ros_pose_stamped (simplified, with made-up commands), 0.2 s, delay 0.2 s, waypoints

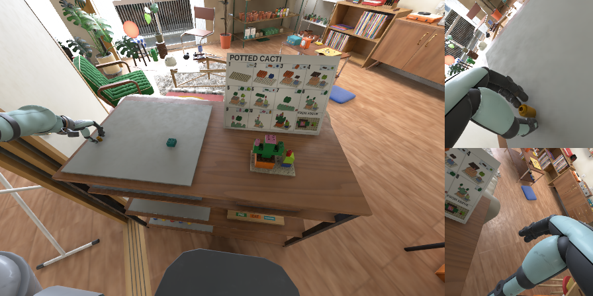R 448 -367 378, -8 3 -100, 90 -42 -8, 81, tips 13 -10 103, 18 89 104, 3 90 105. L 526 596 27, 0 0 -100, -100 -2 0, 25, tips 13 -20 104, 20 -58 105, 5 -58 105. Base. Head 7 43. Camera 148 11 499, 62 9 -78, 12 -99 -2
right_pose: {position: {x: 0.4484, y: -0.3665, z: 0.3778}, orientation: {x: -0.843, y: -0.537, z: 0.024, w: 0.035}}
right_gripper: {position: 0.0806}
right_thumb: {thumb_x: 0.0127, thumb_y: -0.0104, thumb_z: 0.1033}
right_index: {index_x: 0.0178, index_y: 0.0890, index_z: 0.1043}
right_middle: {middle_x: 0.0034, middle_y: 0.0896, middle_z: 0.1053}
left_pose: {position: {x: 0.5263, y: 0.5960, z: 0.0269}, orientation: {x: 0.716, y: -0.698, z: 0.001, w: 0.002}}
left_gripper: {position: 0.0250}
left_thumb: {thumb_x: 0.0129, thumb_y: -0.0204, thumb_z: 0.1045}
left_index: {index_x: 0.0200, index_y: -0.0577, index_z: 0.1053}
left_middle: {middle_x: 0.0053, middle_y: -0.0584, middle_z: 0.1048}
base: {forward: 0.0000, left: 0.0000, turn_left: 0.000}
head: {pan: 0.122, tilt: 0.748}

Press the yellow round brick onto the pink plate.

right_pose: {position: {x: 0.4483, y: -0.3672, z: 0.3776}, orientation: {x: -0.840, y: -0.541, z: 0.022, w: 0.034}}
right_thumb: {thumb_x: 0.0126, thumb_y: -0.0103, thumb_z: 0.1033}
left_pose: {position: {x: 0.5256, y: 0.5959, z: 0.0271}, orientation: {x: 0.716, y: -0.698, z: 0.001, w: 0.002}}
left_gripper: {position: 0.0074}
left_thumb: {thumb_x: 0.0131, thumb_y: -0.0294, thumb_z: 0.1045}
left_index: {index_x: 0.0200, index_y: -0.0470, index_z: 0.1054}
left_middle: {middle_x: 0.0052, middle_y: -0.0495, middle_z: 0.1048}
base: {forward: 0.0001, left: -0.0009, turn_left: 0.001}
head: {pan: 0.123, tilt: 0.748}
